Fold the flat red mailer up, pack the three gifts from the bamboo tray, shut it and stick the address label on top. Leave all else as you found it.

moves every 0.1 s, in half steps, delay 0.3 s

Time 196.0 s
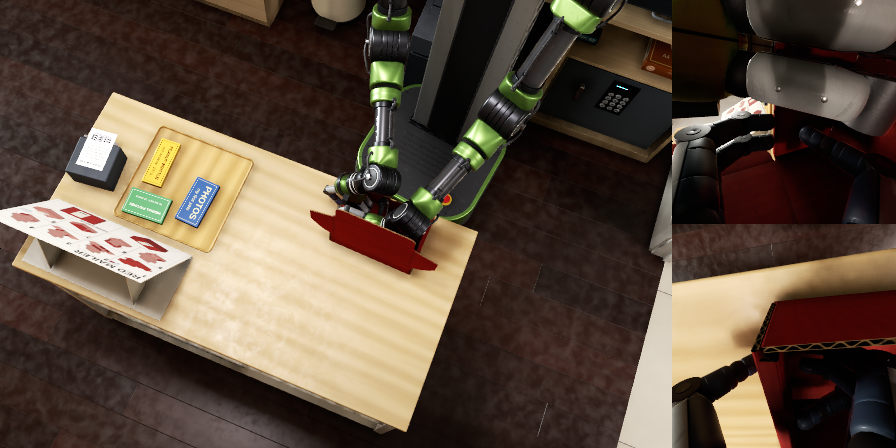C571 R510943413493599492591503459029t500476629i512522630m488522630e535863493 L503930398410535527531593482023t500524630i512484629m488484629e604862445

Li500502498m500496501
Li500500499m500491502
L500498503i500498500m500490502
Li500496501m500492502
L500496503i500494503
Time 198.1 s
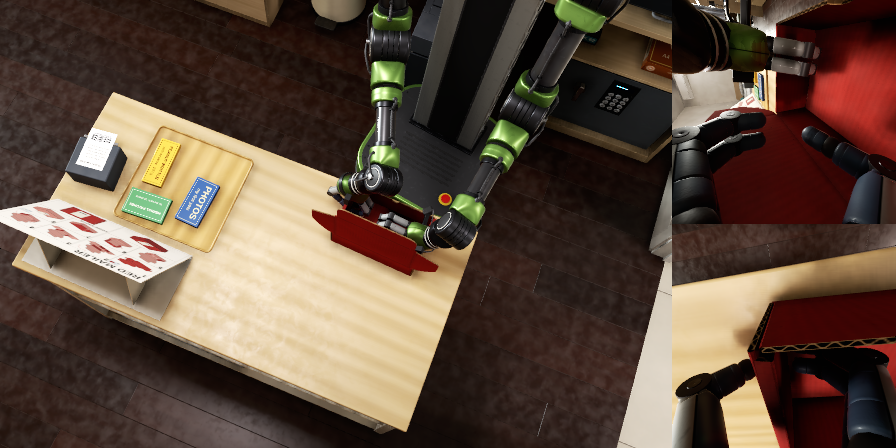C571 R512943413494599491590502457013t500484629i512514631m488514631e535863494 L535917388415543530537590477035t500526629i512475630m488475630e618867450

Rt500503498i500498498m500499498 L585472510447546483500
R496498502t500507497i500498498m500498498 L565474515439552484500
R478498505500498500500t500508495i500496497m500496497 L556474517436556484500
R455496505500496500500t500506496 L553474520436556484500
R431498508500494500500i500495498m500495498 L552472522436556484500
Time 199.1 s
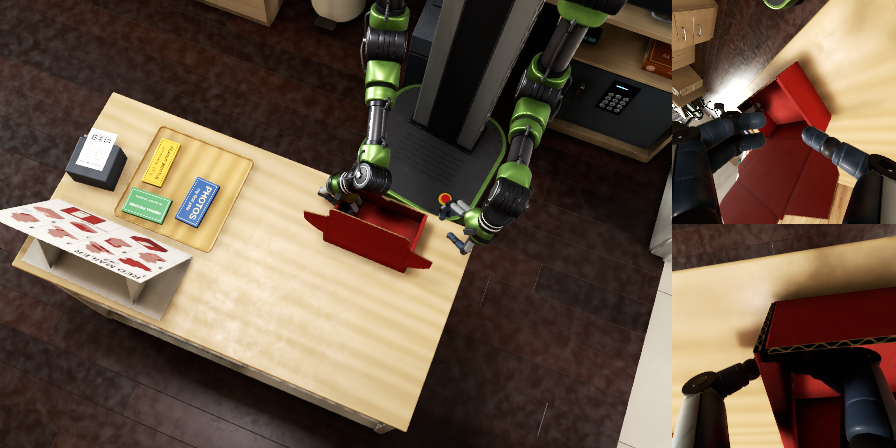C571 R504943413495599491591501459005t500488628i512510630m488511630e533863494 L573906388445580526524545414035t500526630i512475630m488475630e629871467

R383498511499490502500 L537482515455538489500
R384498509499492502500 L521490509474522494500
R390498508500492503500 L509496505
R397498509500492503500
R408498508499492502500
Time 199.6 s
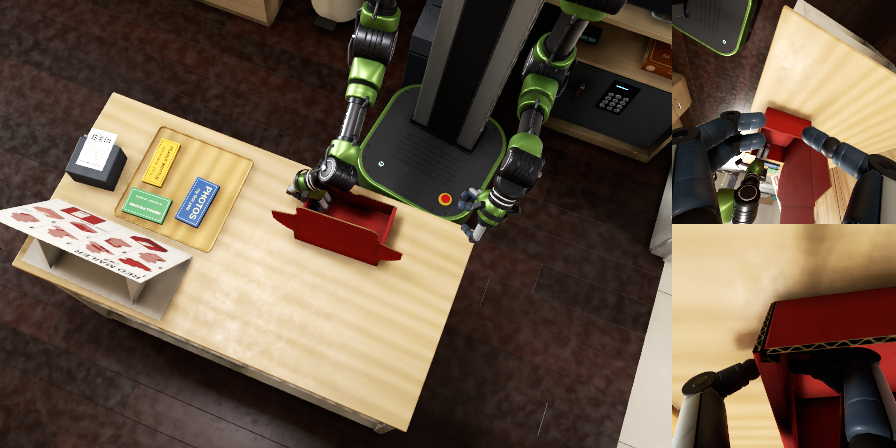C571 R482943415496599491594501465005t500488628i512510630m488510630e525863494 L583901391460591508492505400035t500526630i512475630m488475630e635871483

R421498508499494502500
R447498508
hold
R489498504
hold
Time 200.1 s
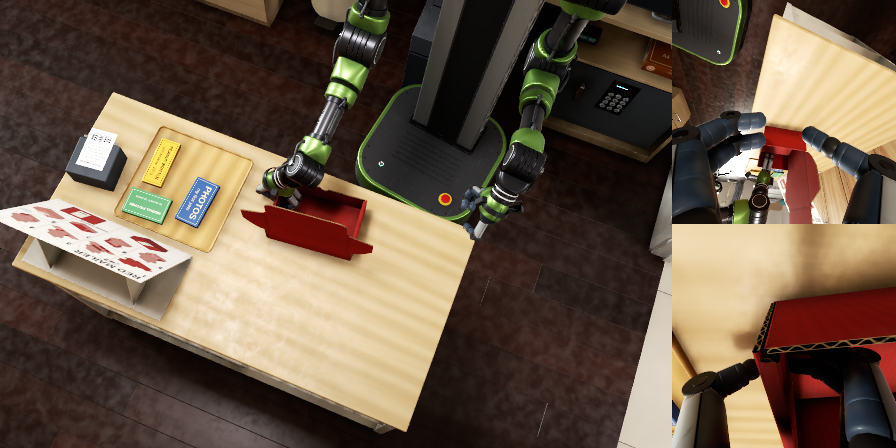C571 R462943416496599490596501470005t500488628i512510630m488510630e517860491 L584901391461592505488500401035t500526630i512475630m488475630e635871485

hold
hold
R504498501t500504498i500497498m500496498
R507498501t500501499i500499499m500499499
Rt500499500i500501500m500501500
Rt500498500i500502500m500502500
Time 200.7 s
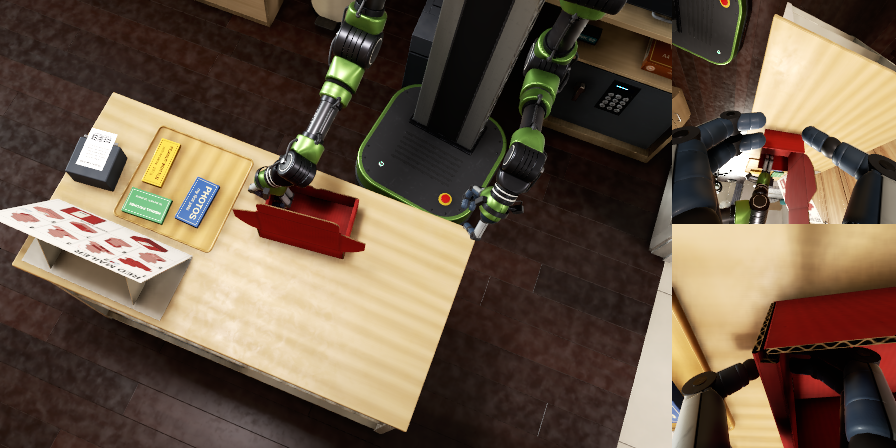C571 R458943417495599490596502471005t500488628i512510630m488510630e516859490 L584901391461592505488500401035t500526630i512475630m488475630e635871485

Rt500497500i500503500m500503500
R502488501t500496500i500504500m500504500
R502444501t500489500i500511500m500511500
R498398506t500492500
R477374528500502500500m500507500
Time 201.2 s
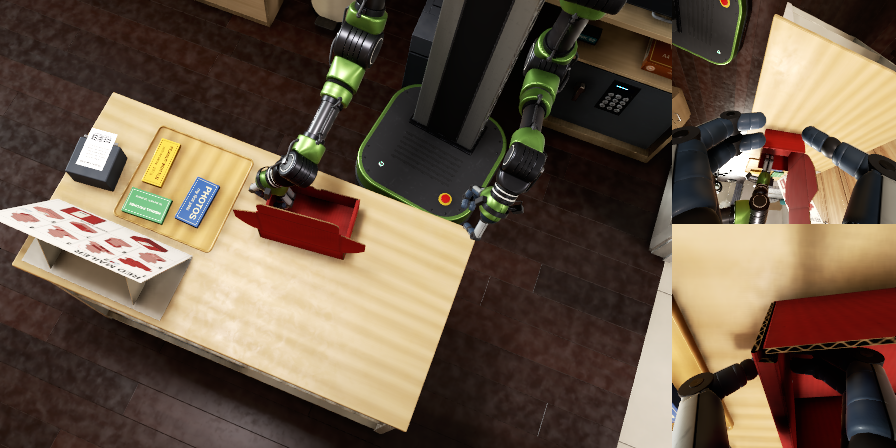C571 R459943417495599490596502471010t500486629i512512630m488512630e516859490 L584901391461592505488500401035t500526630i512475630m488475630e635871485

R455380556498506499500t500498500
R427414590498512499500t500499501
R406448612498516499500
R394474627498520499500
R387486635498520499500
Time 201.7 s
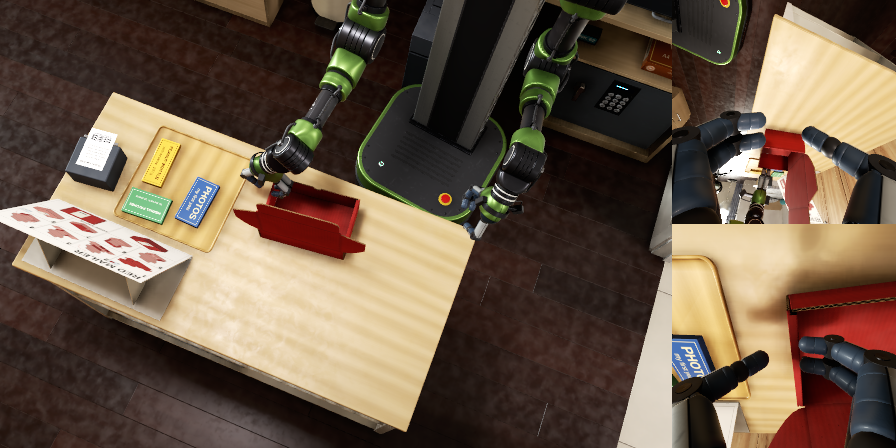C571 R455924421495599490595502469029t500476629i512523630m488523630e517862496 L584901391461592505488500401035t500526630i512475630m488475630e635871485

R387488635497520500500
R387490635497520500500
R387490635497522500500 L502498501
R392490629497520500500
R422492596
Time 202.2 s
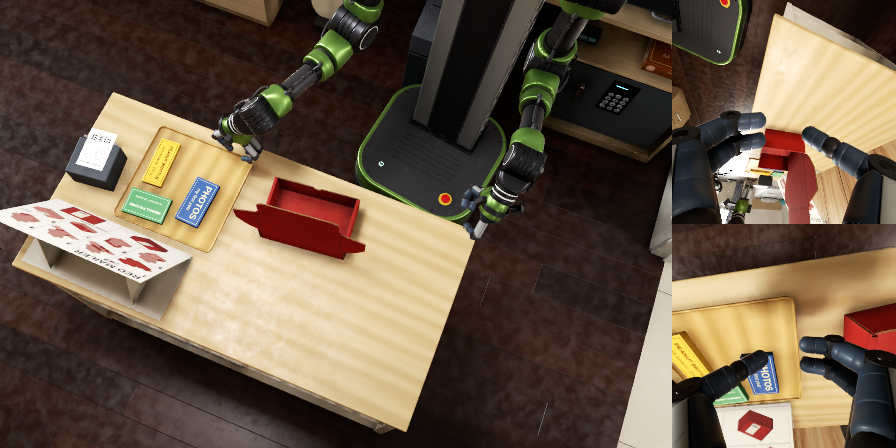C571 R435919445495599488591500458030t500476630i512523630m488523630e514865506 L583901391461592505488500401035t500526630i512475630m488475630e635871485

R456494557500508500500
hold
hold
hold
hold
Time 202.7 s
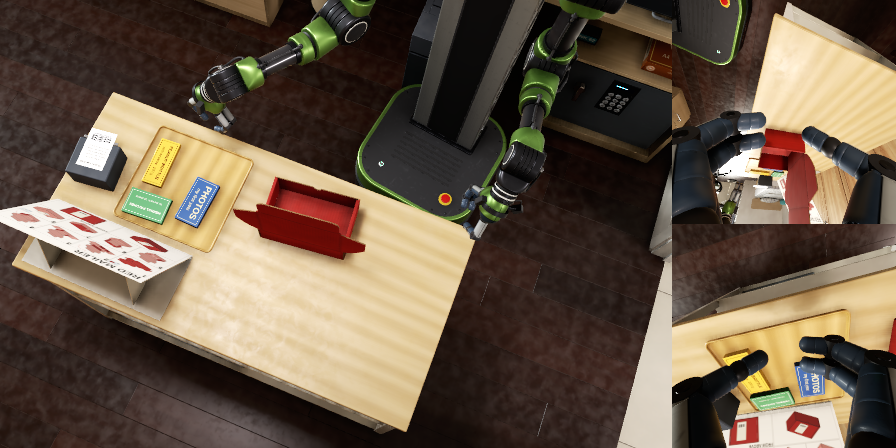C571 R418918465494599487586498449030t500476630i512523630m488523630e508864511 L583901392461592505488500401035t500526630i512475630m488475630e635871485

L502498501
R502488501e500490500 L502488501e500490500
R502472501e500474500 L502472501e500474500
R502452501e500456500 L502454501e498458499
R502442501e500446500 L502444501e498446499
R502442501e500442500 L502444501e500442500
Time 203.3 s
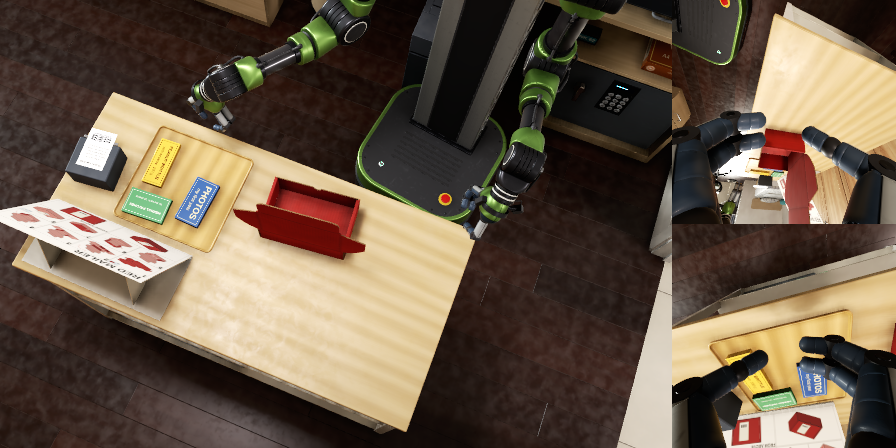C571 R418918465494599488586499448030t500476630i512523630m488523630e508864512 L583901391461592505488500401035t500526630i512475630m488475630e635870485

R502456501e500452500 L502456501e500452500
R502474501
hold
hold
hold
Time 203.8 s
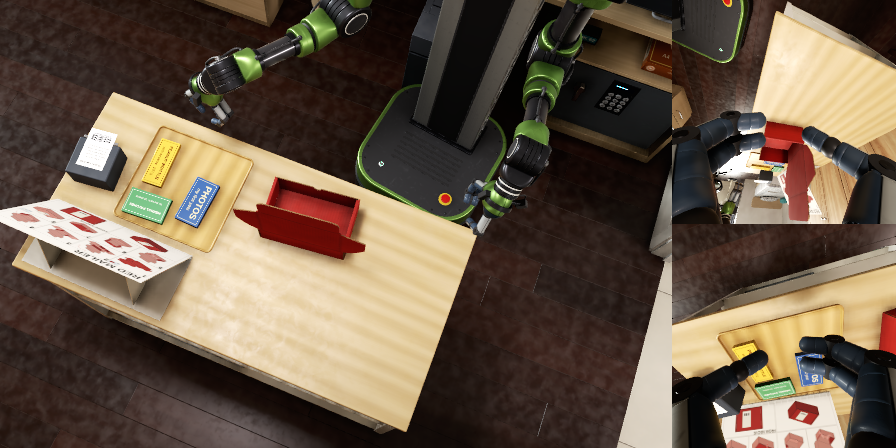C571 R418909465494599488586499448030t500476630i512523630m488523630e508855512 L583892391461592505488500401035t500526630i512475630m488475630e635861485

hold
B503496503
B510488508
B519477515
B528467522
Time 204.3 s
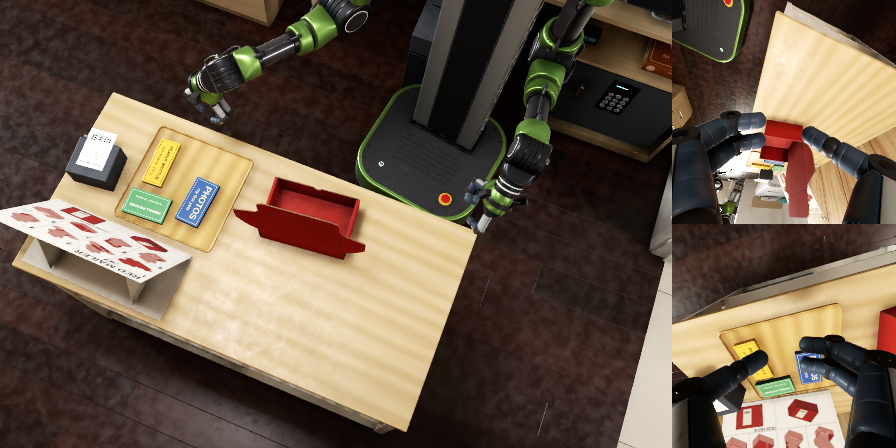C571 R418907465494599488586499448030t500476630i512523630m488523630e508853511 L583890391461592505488500401035t500526630i512475630m488475630e635860485

B534459527
B539454531
B542450533
B543450534
B541452533
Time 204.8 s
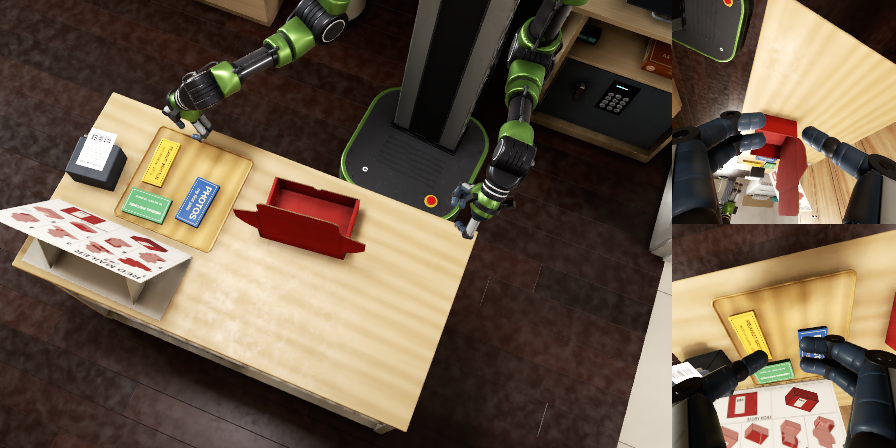C571 R403907450495599487589499454030t500476630i512523630m488523630e492853504 L573890388461592502495500400035t500526630i512475630m488475630e621860485

B538456531
B532461526
B525470520
B517480514
B509490507
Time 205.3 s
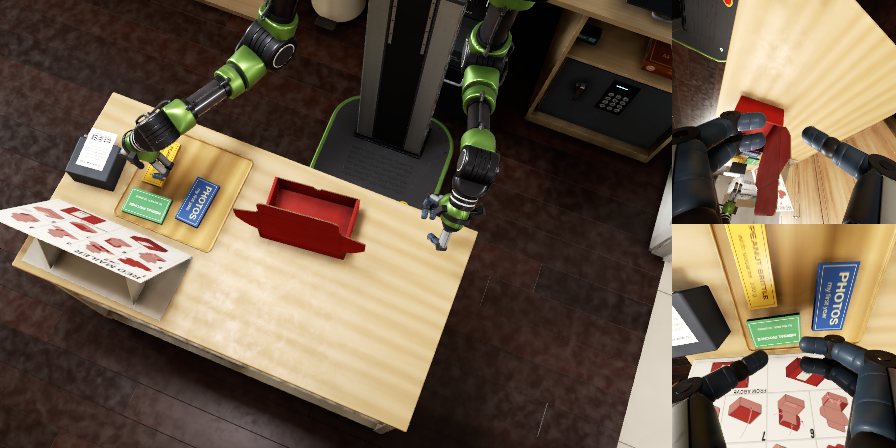C571 R380907422496599487594499465030t500476630i512523630m488523630e463853486 L557890380461592498507500400035t500526630i512475630m488475630e593860482

R509492502499500502500
hold
hold
hold
hold
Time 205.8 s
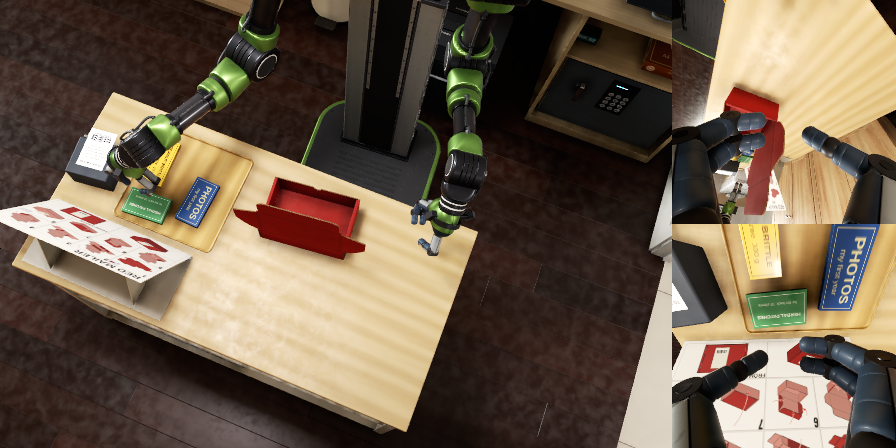C571 R375907413497599487595499468030t500476630i512523630m488523630e453854478 L552890377461592496510500401035t500526630i512475630m488475630e582859481

R497502500
hold
hold
hold
hold
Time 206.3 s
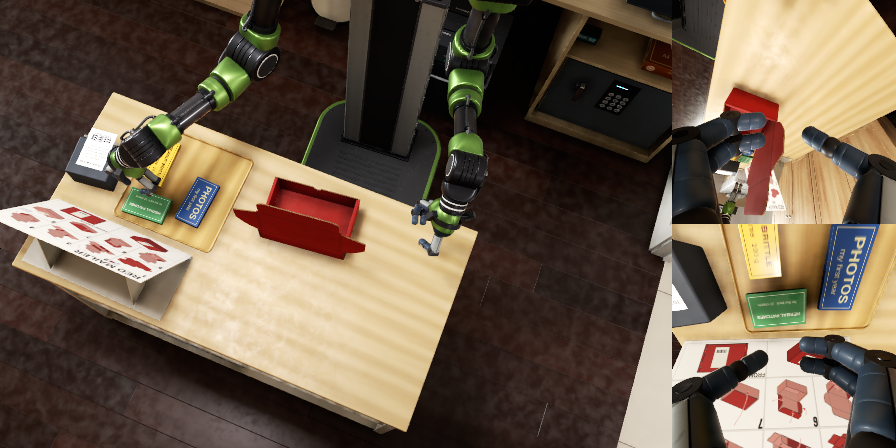C571 R374907413497599487595499468030t500476630i512523630m488523630e452853478 L552890377461592496510500401035t500526630i512475630m488475630e583860480

hold
hold
Rt500498501i500502501m500502501
Rt500483509i500516509m500516509
Rt500456512i500545513m500545513
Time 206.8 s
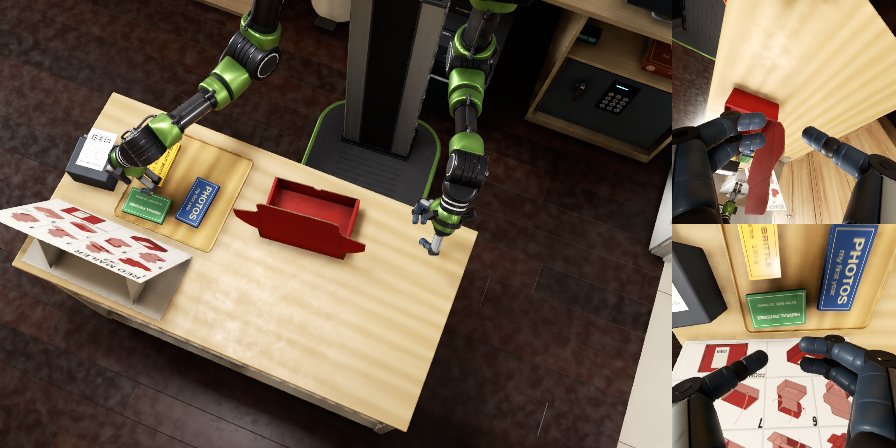C571 R375907413497599486595499468030t500476630i512523630m488523630e453853478 L553890377461592496510500401035t500526630i512475630m488475630e583860480

Rt500433500i500564503m500564503
Rt500440490i500563489m500564489
hold
Rt500484491i500519489m500519489
Rt500493495
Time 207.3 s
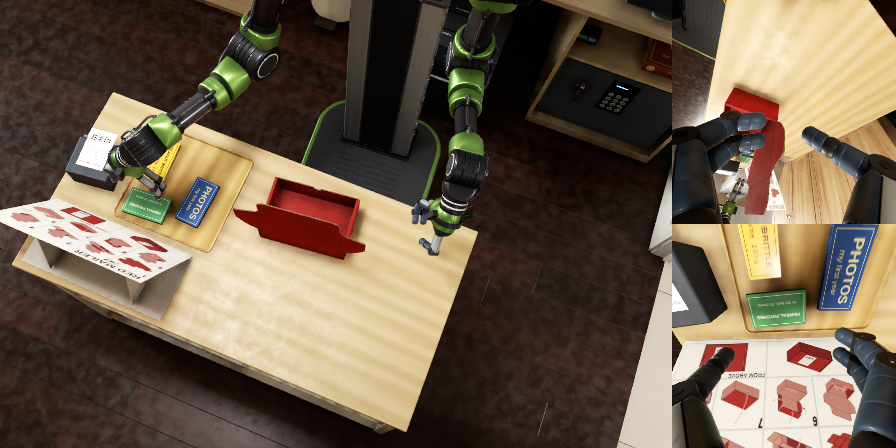C571 R375907413497599486595499468126t500424640i512573643m488573642e453853478 L552890377461592496510500401035t500526630i512475630m488475630e583860480

hold
R500512503t500507504i500493504m500493504
R496548502503500500500t500513509i500487508m500487508
R492586501507500498500
R488610498510502498500t500511507i500489507m500489507
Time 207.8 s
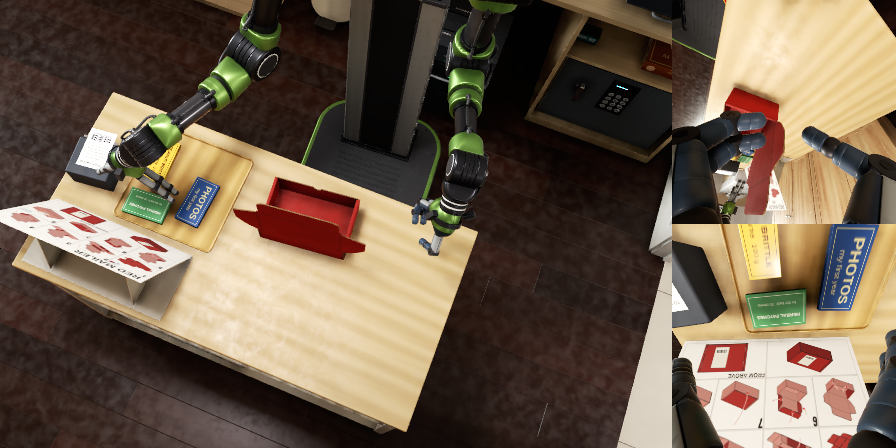C571 R375907413497599486595499468126t500397627i512602629m488602629e453853478 L552890377461592496510500401035t500526630i512475630m488475630e583860480

R488620498510502498500t500512508i500490507m500489507
R491624498508502499500t500512508i500487508m500487508
R494616501508500499500t500511507i500487508m500488508
R499592502t500501500i500497501m500499500
R502562501t500509504i500492504m500493503
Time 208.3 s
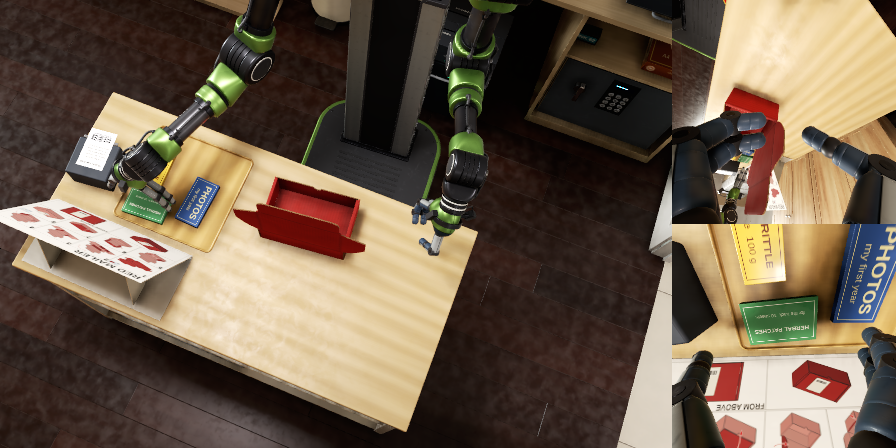C571 R373925413498600492595499467126t500416640i512585640m488584640e449851475 L552890377461592496510500401035t500526630i512475630m488475630e583860480

R503532503t500501500i500499500m500499500
R503514503t500511504i500492503m500491504
Rt500500501i500499501m500498502
hold
Rm500501500
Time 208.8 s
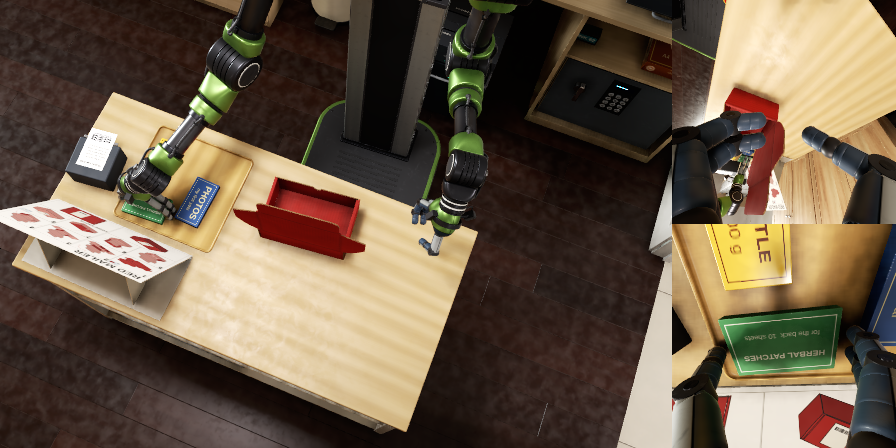C571 R372940413499600495595500467126t500425645i512575646m488576645e443846467 L552890377461592496510500401035t500526630i512475630m488475630e583860480

Rt500498499
Rt500505499i500493500m500494500
Rt500510499i500488500m500489500
Rt500511499m500489499
Rt500512500i500490499m500490499
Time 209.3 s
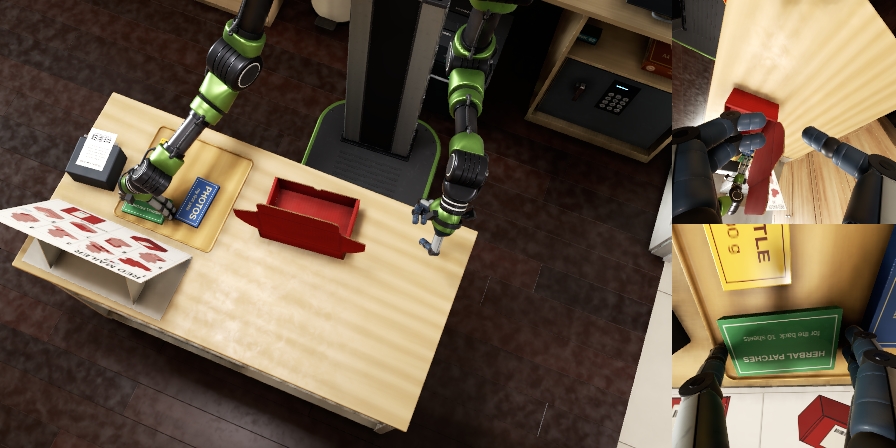C571 R372940413498600495595500467126t500427646i512573647m488573647e443846467 L553890377461592496510500401035t500526630i512475630m488475630e583860480

Rt500504502i500497501m500498501
Rt500511504i500492503m500493503
Rt500518505i500487504m500487504
Ri500485503
Rt500519503i500484503m500484503
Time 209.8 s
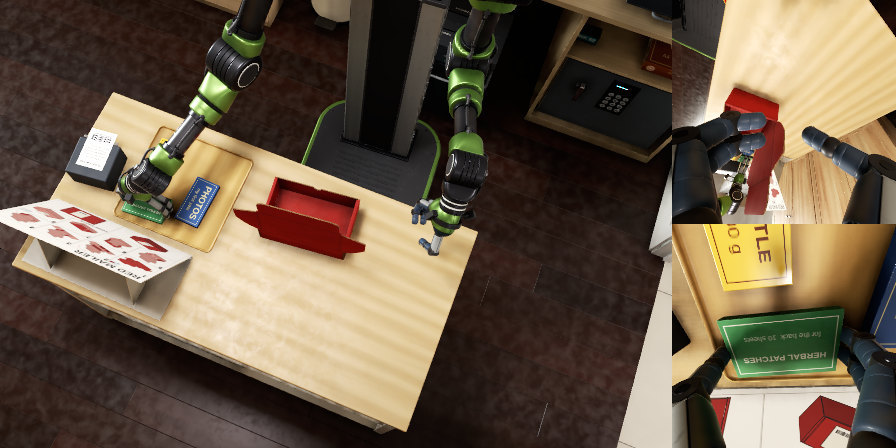C571 R372940413498600495595500467116t500432645i512566646m488566646e442846467 L552890377461592496510500401035t500526630i512475630m488475630e583860480

Ri500484502
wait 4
R502492501
R502480501
R502456501
R503424503493500502500
R516396505487500503500
R545378514486500504500
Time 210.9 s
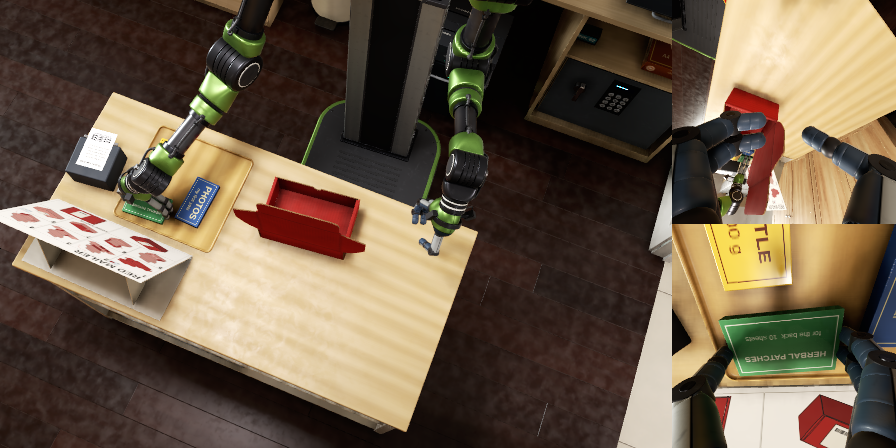C571 R372940413498600495595500467113t500434646i512565647m488565647e443846467 L552890377461592496510500401035t500526630i512475630m488475630e583860480

R579380523487500503500
R618410532490498502500
R647446538
R666478540
R673494535500498500500
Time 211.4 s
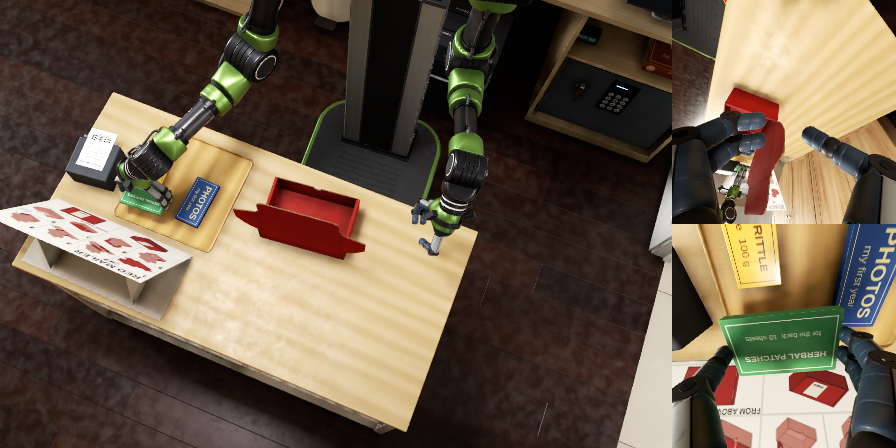C571 R377922414496599488594500467113t500434646i512565647m488565647e453854478 L552890377461592496510500401035t500526630i512475630m488475630e583860480

R676502528500498500500
R676504515498496499500
R676504499
R674504482498496499500
R673504468
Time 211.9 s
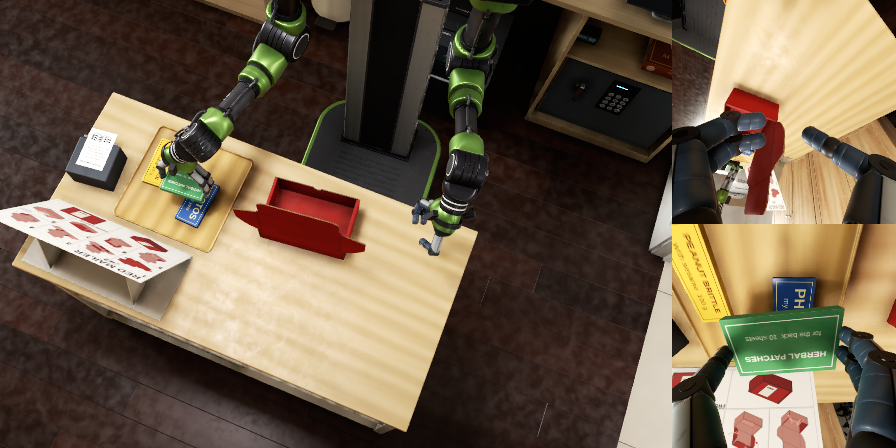C571 R404915420495599486595500468113t500434646i512565647m488565647e472860496 L553890377461592496510500401035t500526630i512475630m488475630e583860480

R672506460
R672504454498498499500
R673504453498498499500
R673504453498496499500
R674504454
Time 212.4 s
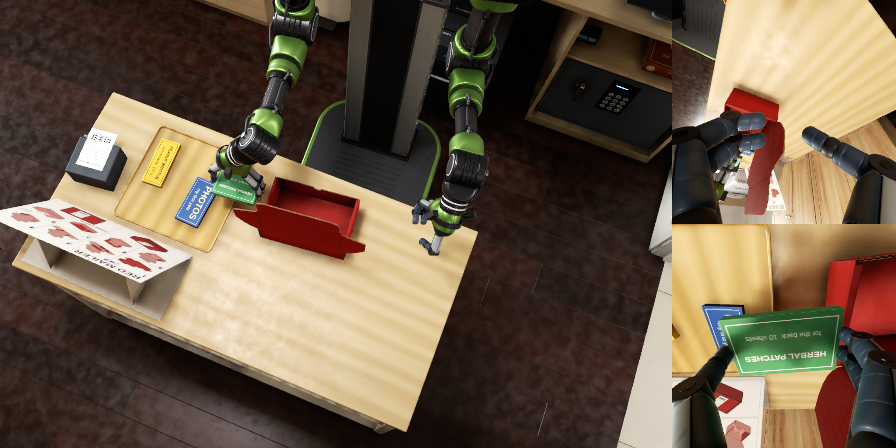C571 R440916417495599485595500470113t500434646i512565647m488565647e477860505 L553890377461592496510500401035t500526630i512475630m488475630e583860480

R673502453498496499500
R655502459
R607502473
hold
R523500498t500517503i500484503
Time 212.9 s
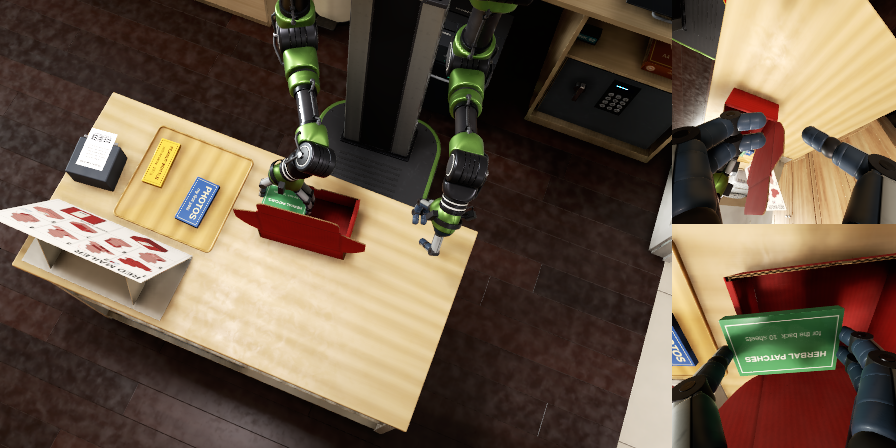C571 R473917407495599484596501472113t500434646i512565647m488565647e478860496 L553890377461592496510500401035t500526630i512475630m488475630e583860480

hold
hold
hold
R498540496504500498500
R496580492511500496500
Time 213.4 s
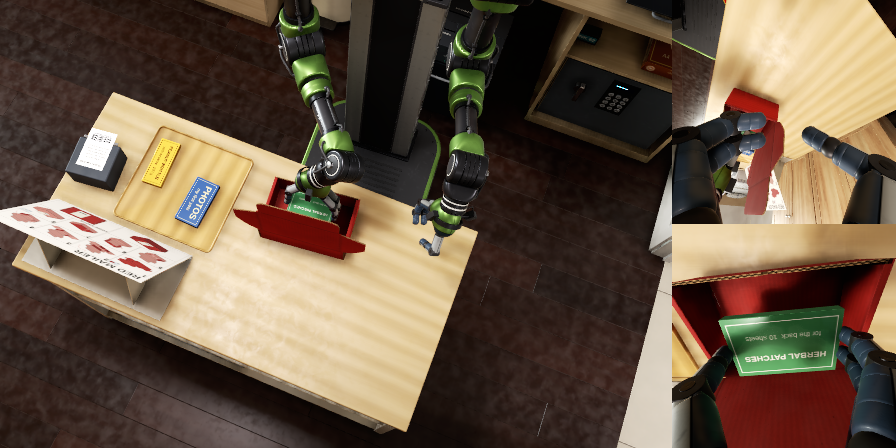C571 R487917404495599484596500472113t500434646i512565647m488565647e481859491 L553890377461592496510500401035t500526630i512475630m488475630e583860480

R495616491517500495500
R495624491517500495500
R497602495514500496500
R498572499510500498500
R499540502
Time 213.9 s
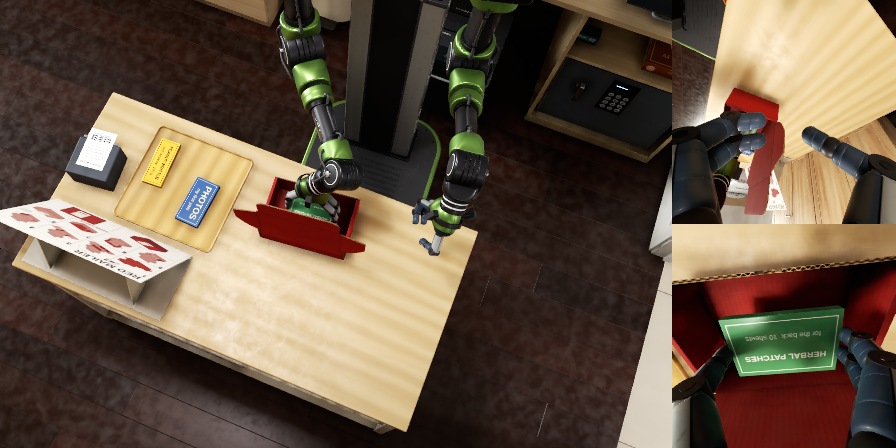C571 R487924403496599487596500472113t500434646i512565647m488565647e482859487 L553890377461592496510500401035t500526630i512475630m488475630e583860480

hold
hold
hold
hold
hold
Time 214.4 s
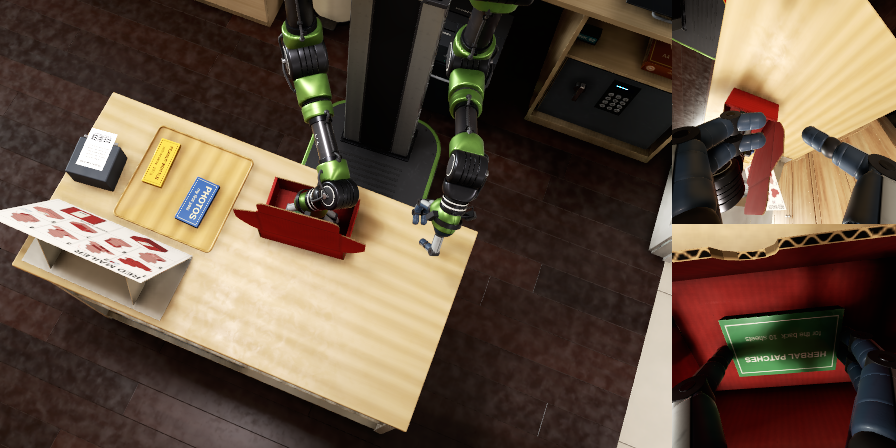C571 R486941402498600495596500472114t500434646i512565647m488565647e483857479 L553890377461592496510500401035t500526630i512475630m488475630e583860480

Rt500508502i500492502m500492502
Rt500501500i500500501m500500501
Rt500499500i500501500m500502500
Rt500498500i500502500m500502500
R500500503t500497501i500503500m500503500
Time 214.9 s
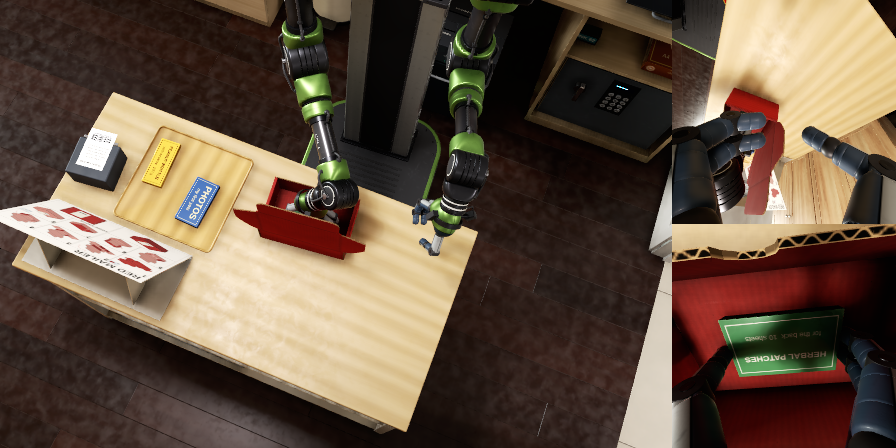C571 R486941402498600495596500472115t500434646i512565647m488565647e483857479 L553890377461592496510500401035t500526630i512475630m488475630e583860480

Rt500492500i500508499m500508499
Rt500492499i500508499
Ri500505499
Rt500498499
hold
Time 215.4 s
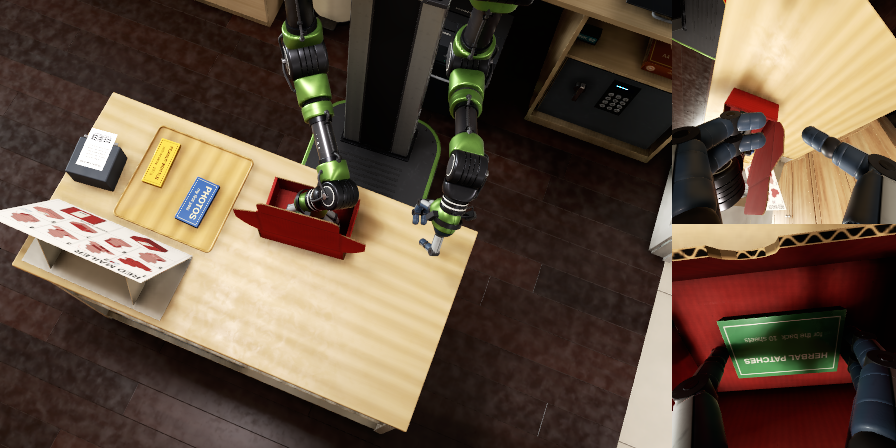C571 R486941402498600495596500472126t500427646i512572646m488573646e483857479 L553890377461592496510500401035t500526630i512475630m488475630e583860480

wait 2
R499494502
R499484502
R500452503494500501500
R502404507486500504500
R483372517481504505500
R447368534479514504500
